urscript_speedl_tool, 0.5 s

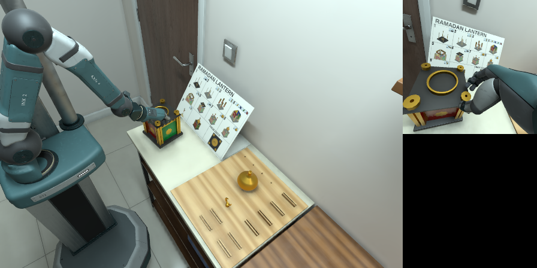R -175 770 787, -7 91 40, 99 0 17, 37, tips 14 22 124, 24 72 126, 7 75 125. Base. Camera 943, 2 73 68, 100 -3 0

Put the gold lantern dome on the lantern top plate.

speedl(in_tool([-0.089, 0.141, -0.071, -0.07, -0.18, 0.11]), a=5)
rq_move(162)
set_thumb([0.000, 0.000, 0.000])
set_index([0.000, 0.000, 0.000])
set_middle([0.000, 0.000, 0.000])
set_base([0.000, 0.000, 0.000])
